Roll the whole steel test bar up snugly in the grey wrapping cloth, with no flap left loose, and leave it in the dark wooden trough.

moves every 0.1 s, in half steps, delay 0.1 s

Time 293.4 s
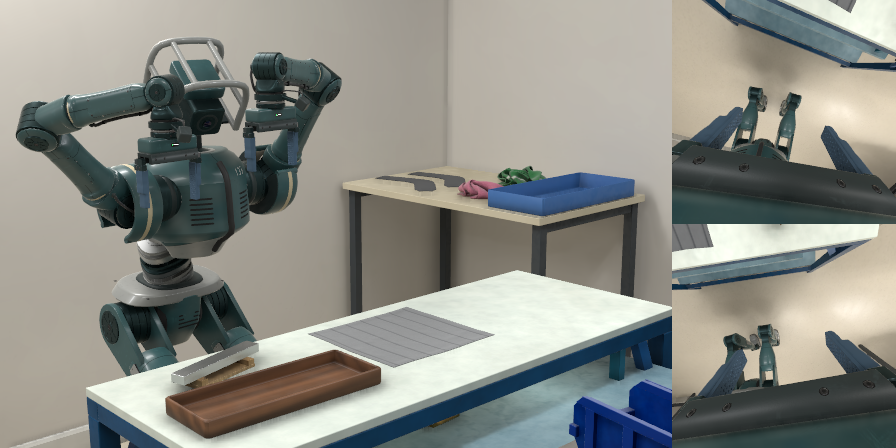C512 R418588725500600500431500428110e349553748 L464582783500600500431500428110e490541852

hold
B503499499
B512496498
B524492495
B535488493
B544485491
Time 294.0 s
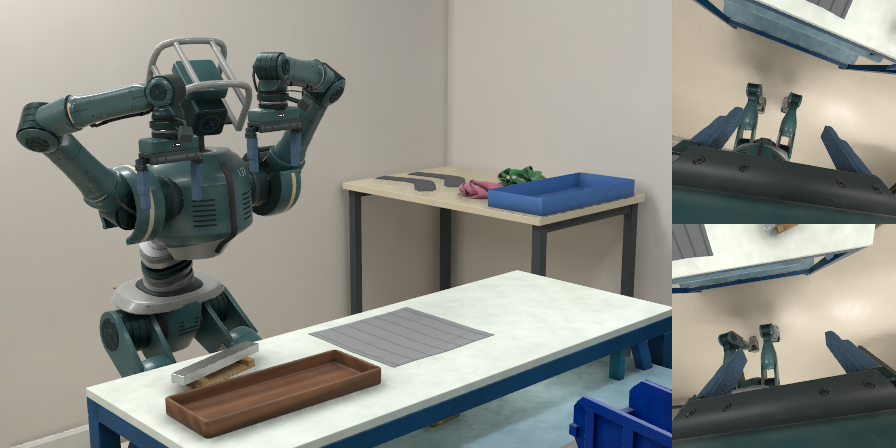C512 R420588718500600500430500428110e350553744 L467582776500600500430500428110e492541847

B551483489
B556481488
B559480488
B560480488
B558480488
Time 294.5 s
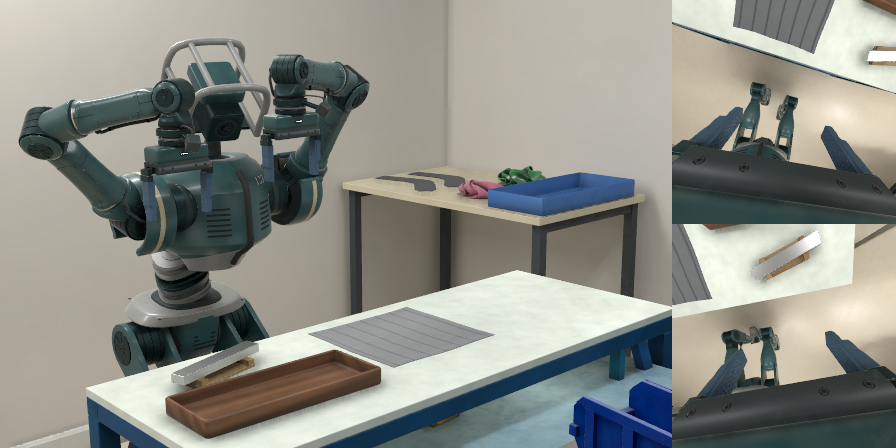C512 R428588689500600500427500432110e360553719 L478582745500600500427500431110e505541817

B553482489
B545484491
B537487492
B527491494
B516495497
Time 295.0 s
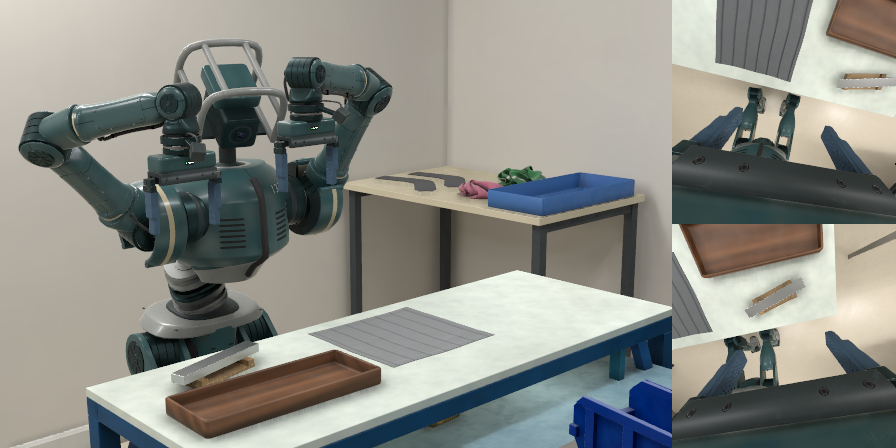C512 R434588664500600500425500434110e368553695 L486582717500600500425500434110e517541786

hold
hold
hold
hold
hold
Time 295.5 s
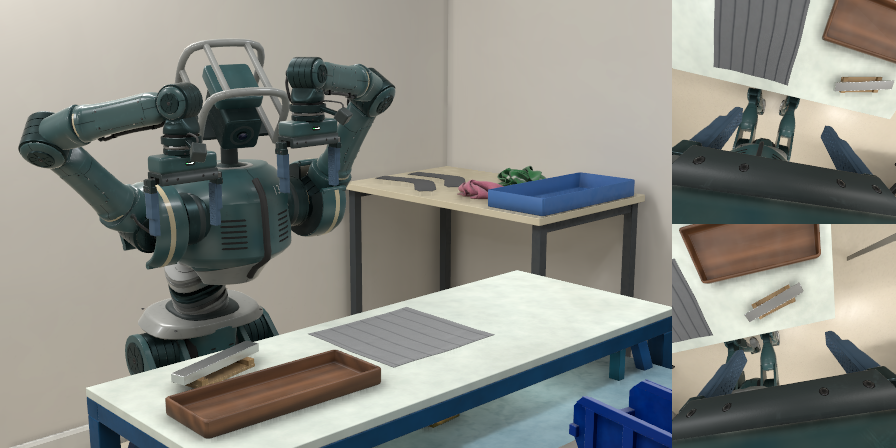C512 R435588662500600500424500434110e369553692 L487582715500600500425500434110e518541782

hold
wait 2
R498500499501504498500
R494500499501510494500
R490498497502514492500
R488498498503518490500e479506509
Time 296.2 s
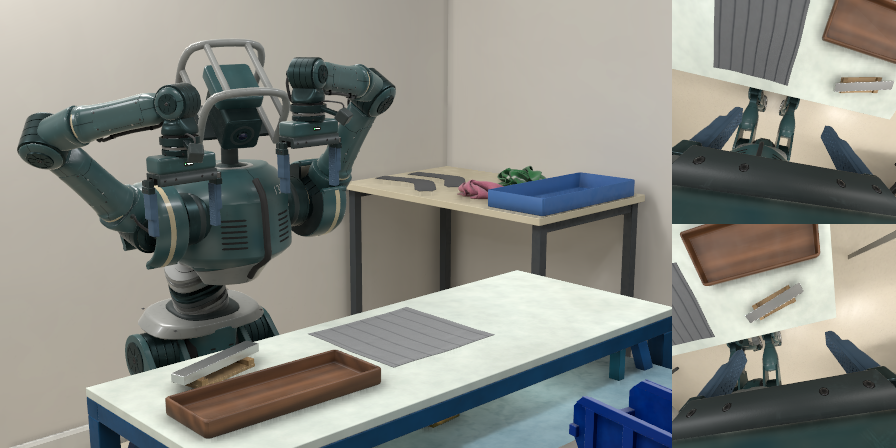C512 R434588662502600501422502437110e367554692 L487582715500600500425500434110e519541782

R488498498505524487500e471508512
R485498499507530481500e465516511
R483500498511534479500e460522511
R483500498514538478500e460526511
R485500499517540477500e458532512
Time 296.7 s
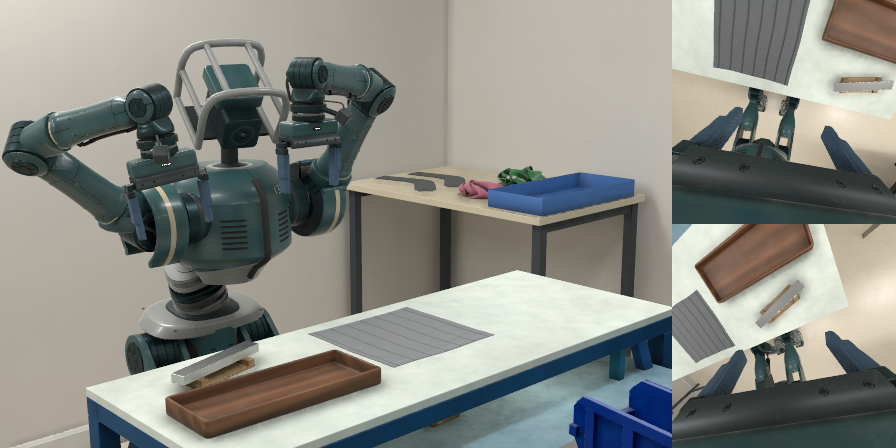C512 R430588661517598504411518459110e359557695 L487582715500600500425500434110e519541782

R487502500520542474500e456538511
R490502502525544470500e454544510
R496500503530546468500e456550506
R502500505535544468500
R510500507540542467500e466560500
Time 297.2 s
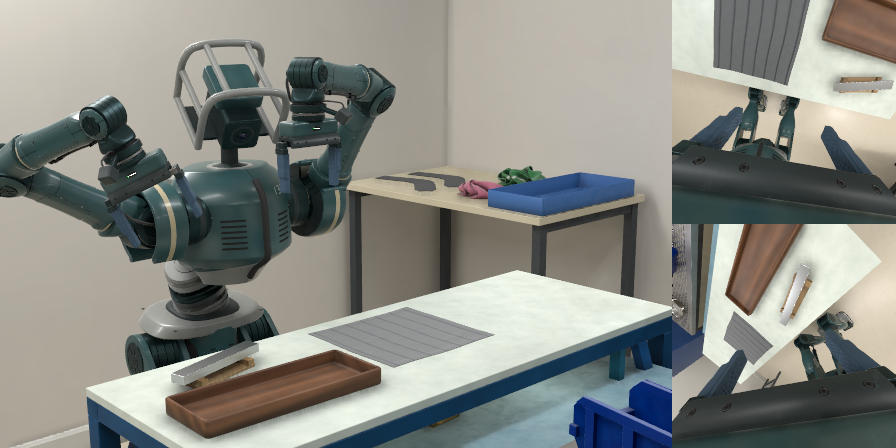C512 R427588661546588512411546504110e347569697 L487582715500600500425500434110e519541782

R518498509547540466500
R525492513552536469500
R533488515558530472500
R539486520561524473500e498568478
R543486522559518477500e506574471
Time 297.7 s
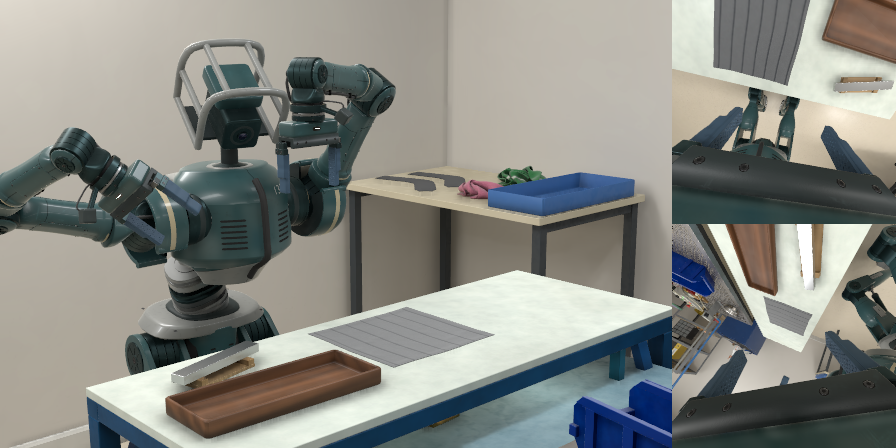C512 R433586664575561525438553557110e340586695 L487582715500600500425500434110e519541782

R541498521552510487500e514560469
R535522519536502501500e519546467
R529548513517494511500e526538468
R523568508502490522500e530530468 Le502500501
R521576504493488526500e531524467
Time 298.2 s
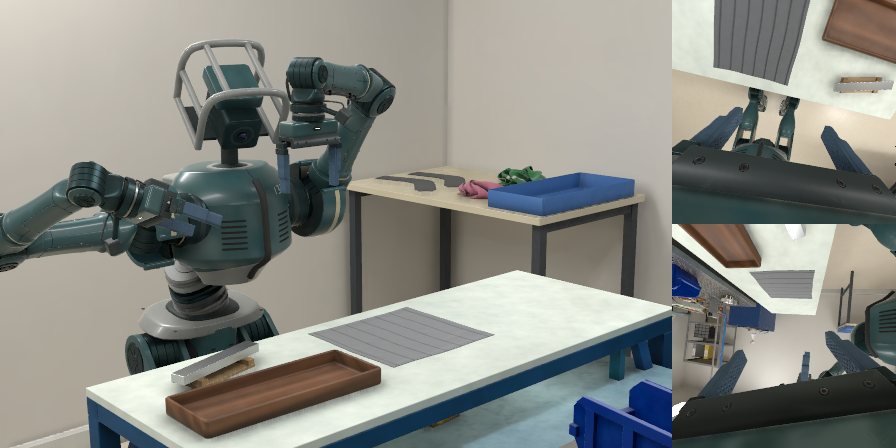C512 R443590669581543540446529579110e345602687 L487582715500600500425500434110e519541782

R521572507488486528500e535514468 Le500500500
R519572507486486531500e537506468
R517564507483486532500e538498470 Le500498500
R516562504483488532500e537492472 Le500502500
R511554501482488531500e538488475 Le500504500
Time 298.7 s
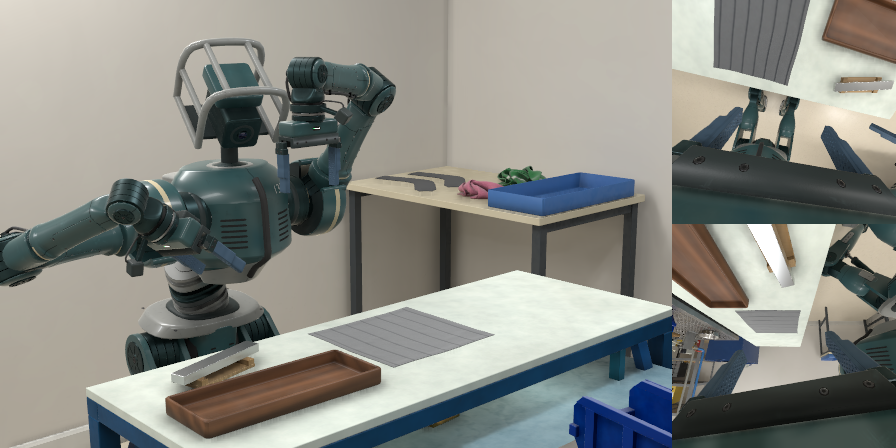C512 R448610671561567543430520569110e355605678 L487582715500600500425500434110e519540782

R505546498479490532500e537482477 Le500502500
R504538493477492531500e534476482
R501532489475492530500e532476483
R496528487476494528500e530474486
R495522484477496526500e526472489
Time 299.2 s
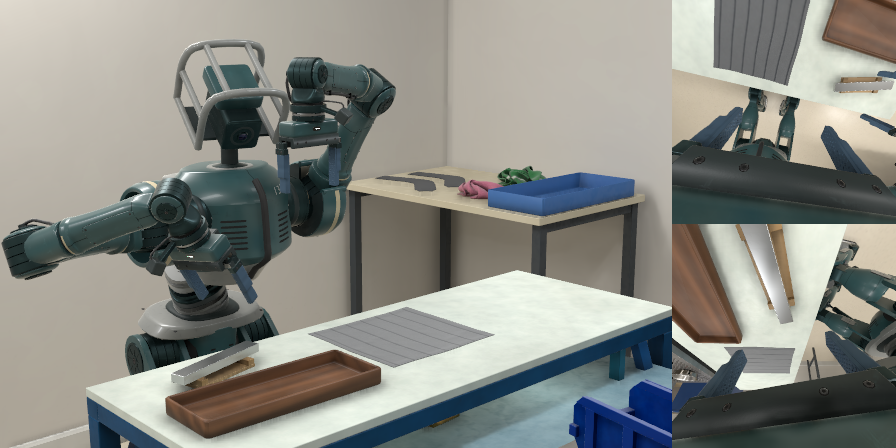C512 R450622670534589531420510559110e364600672 L487582715500600500425500434110e519541782

R492514480476496524500e524468492
R490510481477498522500e521470495
R490506481480500521500e518474496
R489504483484500518500e514472498
R490502484484500514500e512478499
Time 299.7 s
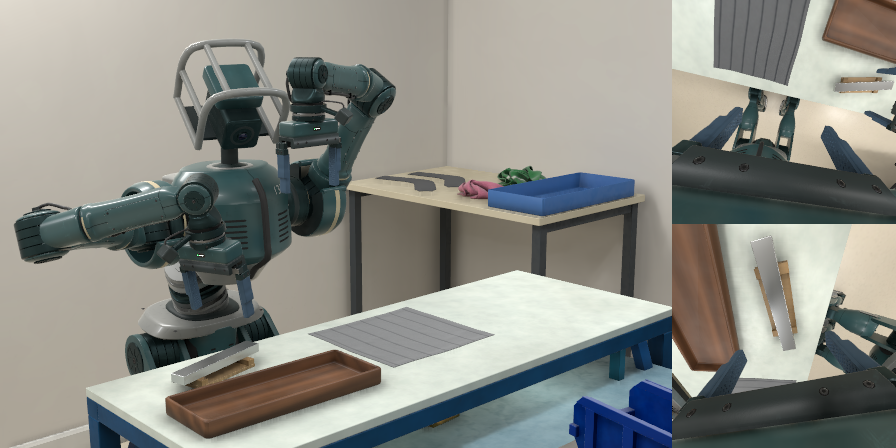C512 R448626665511599512417503556110e370592670 L487582715500600500425500434110e519541782

R490498485486500513500e507486499
R492498489490500511500e509484500
R496500491492500507500
R498498495
hold
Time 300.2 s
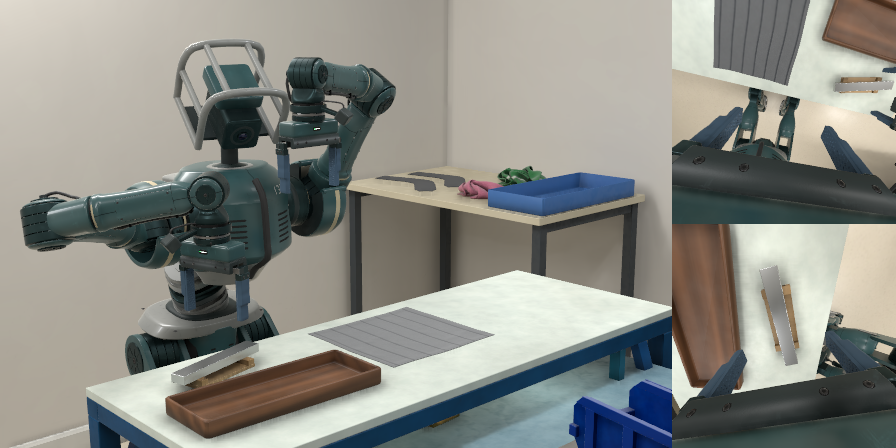C512 R446626661501600501417500555110e373587670 L487582715500600500425500434110e519541782

R500500500
hold
hold
R498522499500500500479
R499544497499500502460
R500554496499502502460
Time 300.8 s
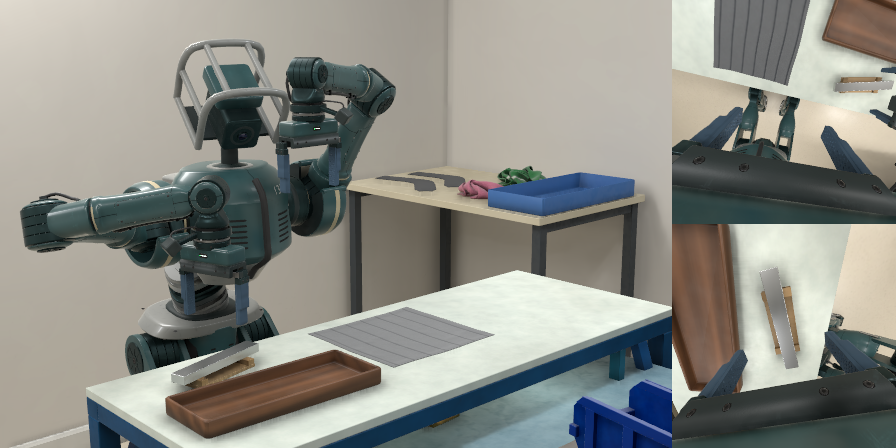C512 R445629661500600500417500555104e373588670 L487582715500600500425500434110e519541782

R500554496500502500460
R499556497501500498462
R498556499500500500465
R500550500
R500542500
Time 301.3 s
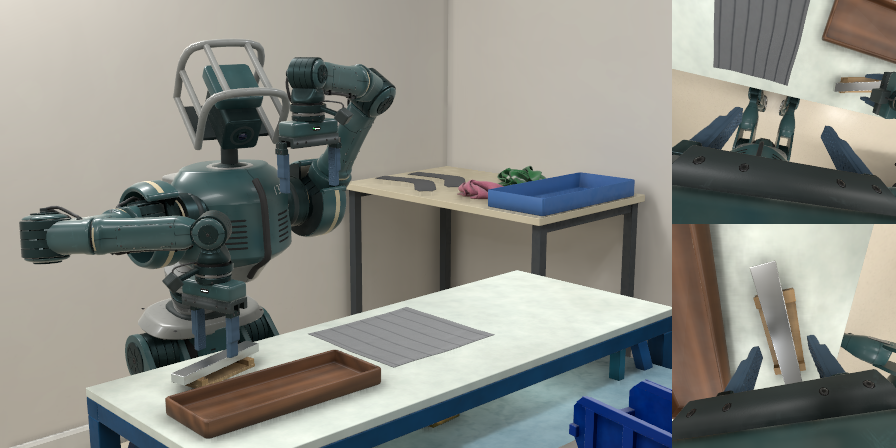C512 R445644660499600500417499556059e372593670 L487582715500600500425500434110e519541782

R500524500
hold
R500500500
R500500500500500500460
R500500500500500500460
R500500500500500500460
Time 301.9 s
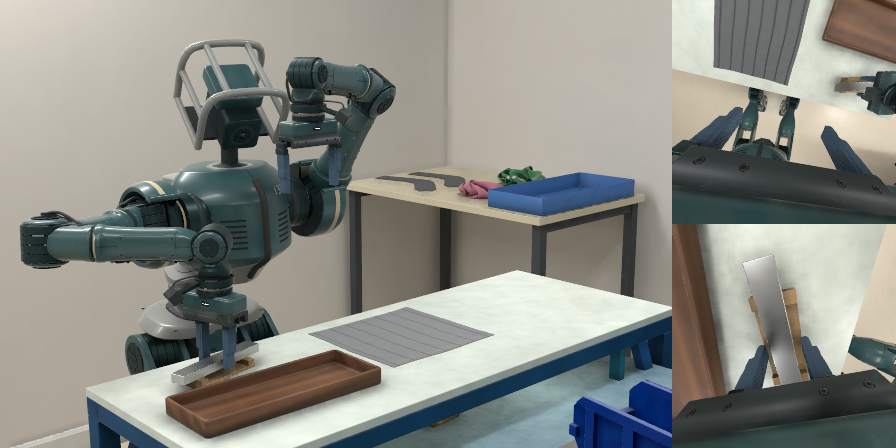C512 R445649660499600500417499556041e371595670 L487582715500600500425500434110e519541782

R500500500500500500463
hold
hold
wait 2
R504464502e502482501 L523518517500486500493
R511432508e509470500 L544538532500470500486
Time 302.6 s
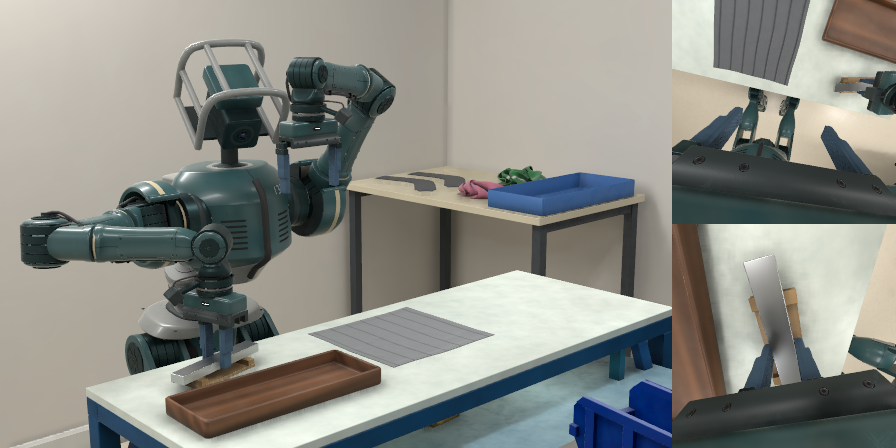C512 R445649660499600500417499556029e372595670 L487582715500600500425500433109e519541782

R541436526498504499500e533468493 L555542542500464500500
R566462546498506499500 L555542542500464500492
R579484552500508500500 L554544539500464500500
R581494556500508500500 L554544539500464500493e532506551
R581498556501508498500 L554544539500464500500e528506551
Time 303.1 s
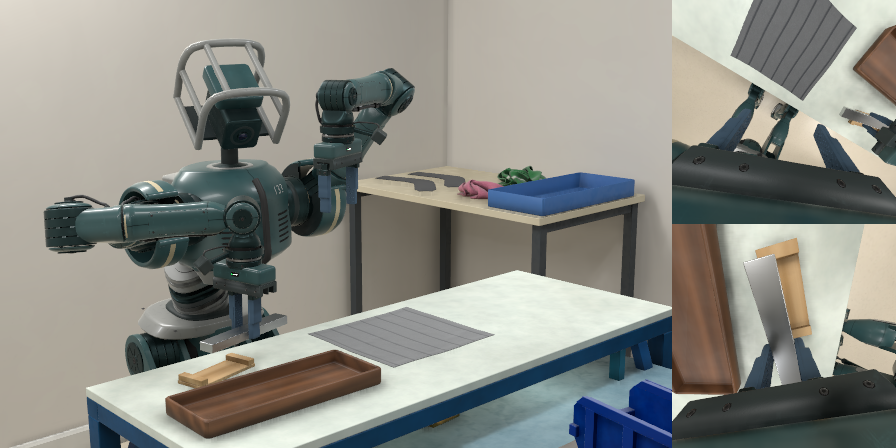C512 R460638670499600500420499561029e383588667 L502595726500600500452500412084e530542795

R581498556499508497500 L554544539500464500493e527508548
R580498555498508499500 L554542539500466500500e528512546
R580498555500508500500 L554542539500466500492e533520544
R581500556500508500500 L554544539500464500500e539528543
R581500556501508498500 L554544539500464500493e544538541
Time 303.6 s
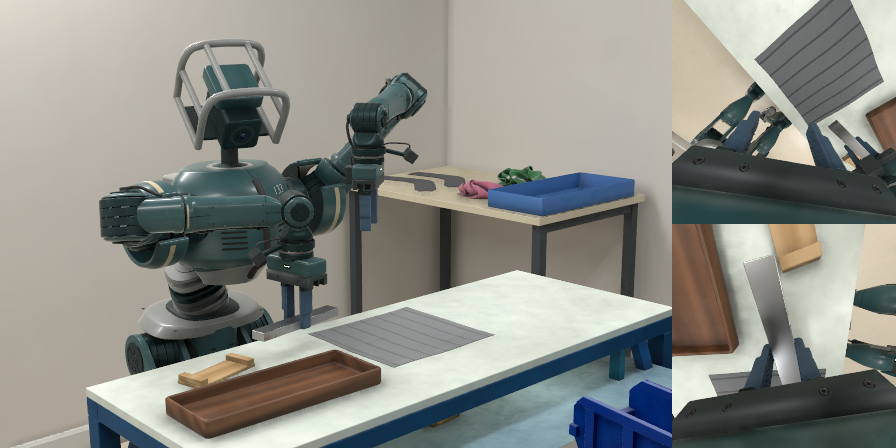C512 R482639685499600500426499567029e408584666 L517607737500600500484500401066e538545808

R580500555501508498500 L554544539500464500500e537536542
R580498555498508499500 L552544539500464500493e534538543
R580498555498506499500 L552542539500466500500e540550541
R581498556501506498500 L554542539500466500493e539554543
R582498554501508498500 L554542539501464498500e533556544
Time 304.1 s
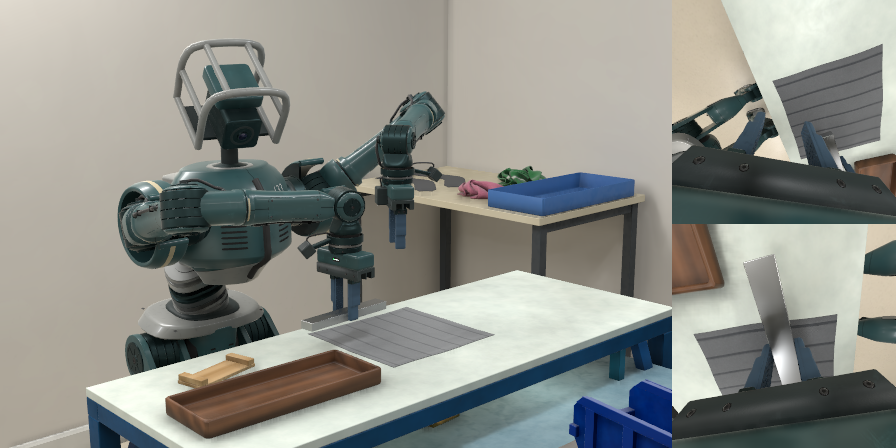C512 R505640701499600500431499572029e433582674 L532619748499600500519500402047e549557820

R580498555498508499500 L554544539501464498492e527556543
R576506553498508499500 L554544539500464500500e524558544
R568516547499508497500 L552542539500466500495e518554543
R543534529 L549538535500468500500e512548542
R517546511 L542534531501470498497e509546534
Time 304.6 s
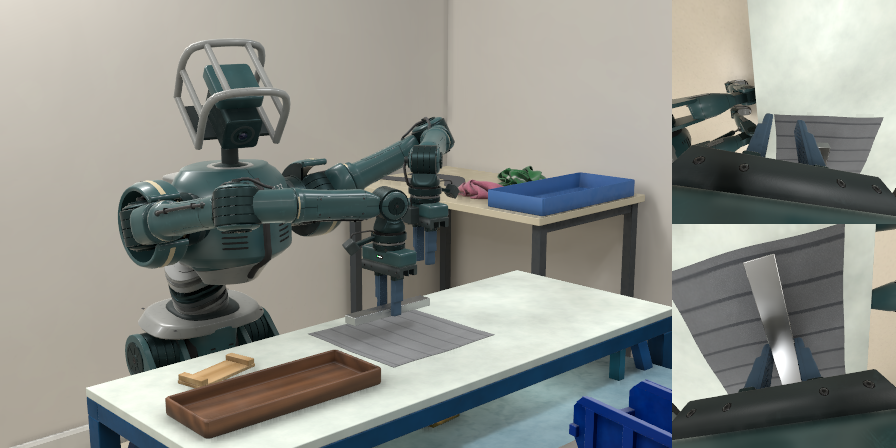C512 R525644715500600500436500577029e454585688 L547631759499600500550500414031e556572833

R504540500500500500500 L533528524501476498500e507538526
R499528497 L523520517500484500500
R498512499 L513508509
hold
L500500500
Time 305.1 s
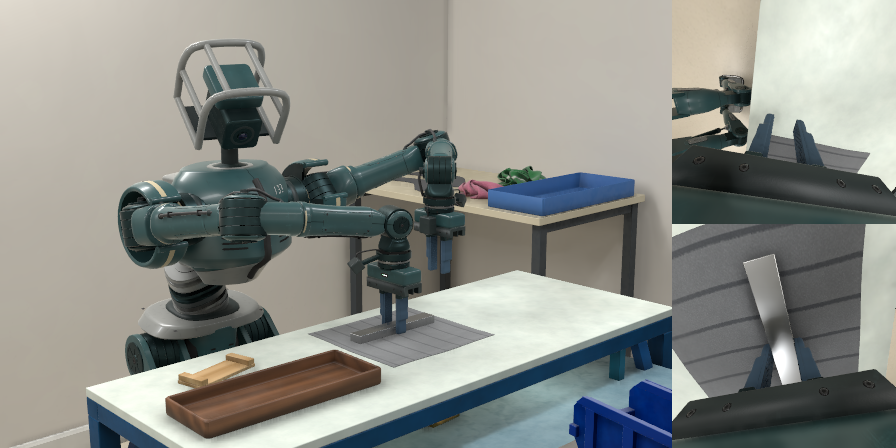C512 R527653715500600500437500577029e457590689 L554637764500600500563500423028e558581839

hold
R500496500
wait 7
R500496500500500500516
R500500500
hold
hold
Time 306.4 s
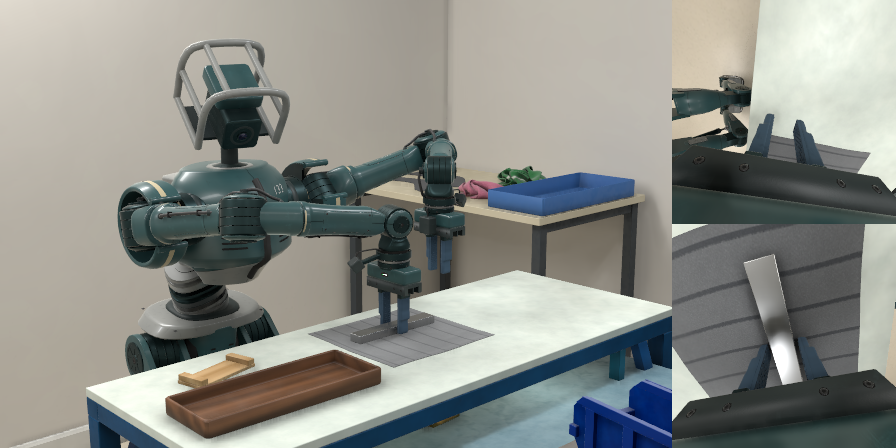C512 R527652715500600500437500577044e457590689 L554637764500600500563500423028e558581839

hold
R493486496 L493500496
R483464489500500500496 L485502490
R459458488 L469508477
R429468497500500500490 L452518462
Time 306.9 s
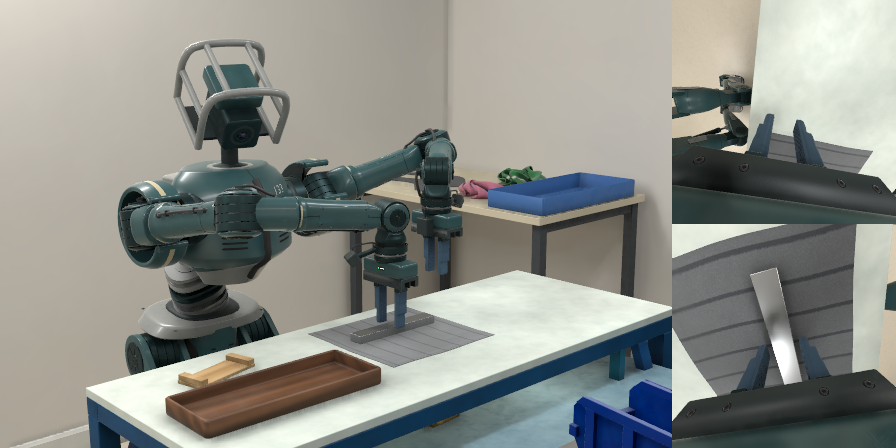C512 R524648714500600500437500577041e455588688 L552637762500600500563500423028e558580838

R406486503 L442526452
R397502507502500501495 L438530450e503474429
R403514508 L444534455
R419522508 L452538462
R446522504 L469534473
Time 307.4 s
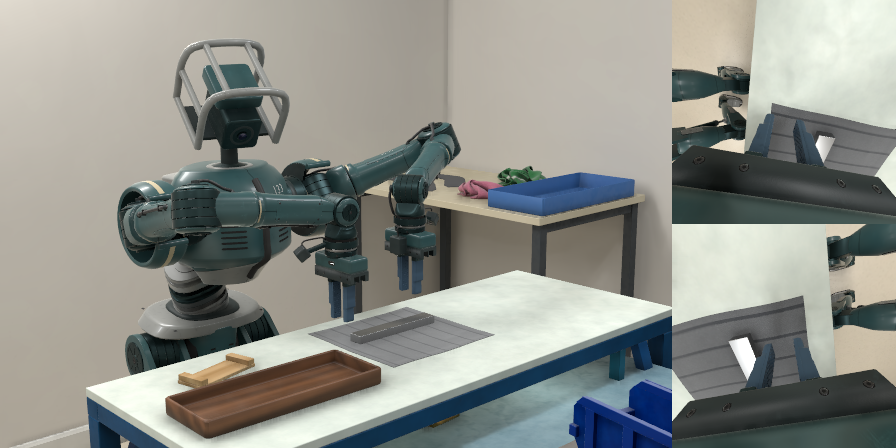C512 R499647715501600500437501577028e438583676 L536645750500600500563500423028e559574821

R472518501 L485524485
R490512502 L496514495
hold
hold
L500500500
R502506496 L501506498
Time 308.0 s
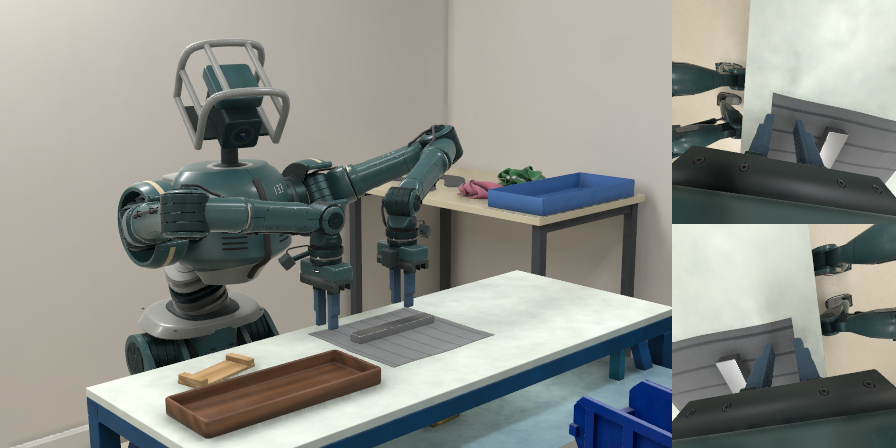C512 R494650715500600500437500577028e433584673 L533650747500600500563500423028e560575815

R505516494 L501518498
R505520494 L501522498
R504516497 L501518498
R500512500 L500510500
L500508500
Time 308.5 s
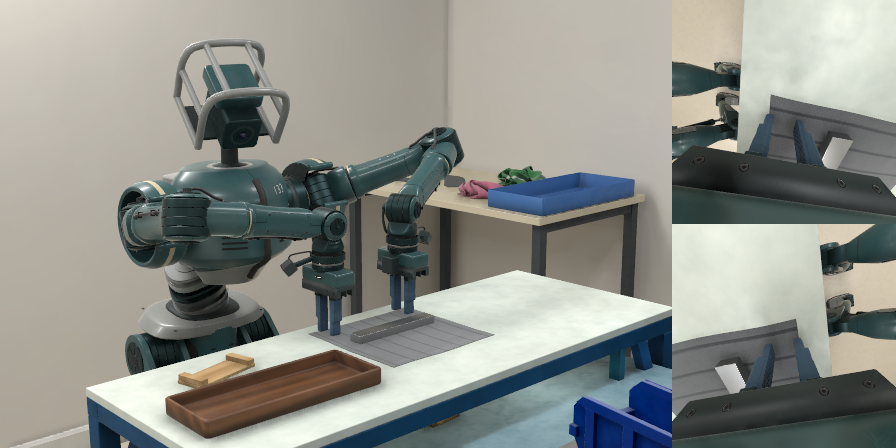C512 R494653714500600500437500577028e433586673 L533654746500600500563500423028e560577813

R500508500 L502508501
hold
R500506500
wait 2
R501506498500500500492 L503508499500498500492
R501506498500500500490 L504508497500498500490
R502506496500500500490 L505508496500500500490
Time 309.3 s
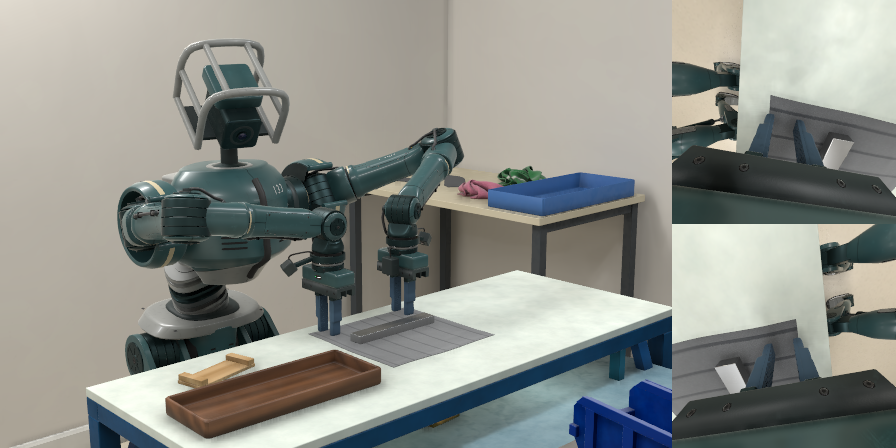C512 R494653714500600500437500577023e433586673 L533654746500600500564500423024e560577813

R505506494500500500491 L505506494500500500491
R506506492 L507506495500500500494
R505506494500500500495 L507508495500500500495
R504506493 L505506494
R504506493 L505506494
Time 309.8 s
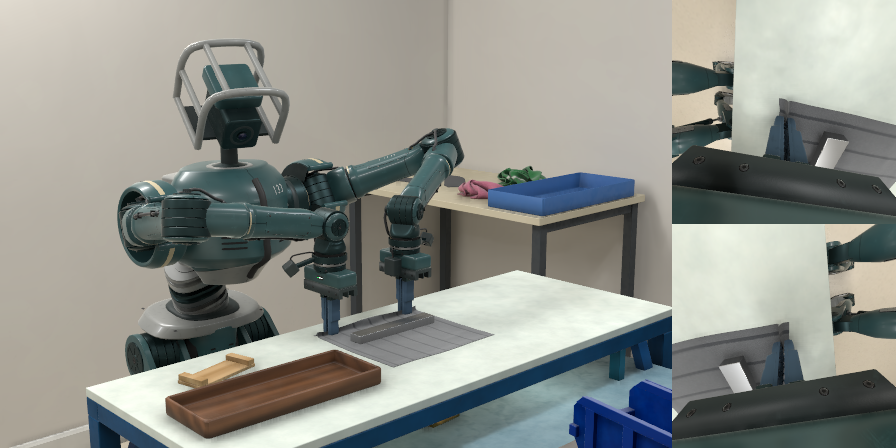C512 R496653713500600500437500577002e433586673 L534654745500600500564500423002e560577813

R504506493 L507506495
R505506496
L503506499
R501506498
hold
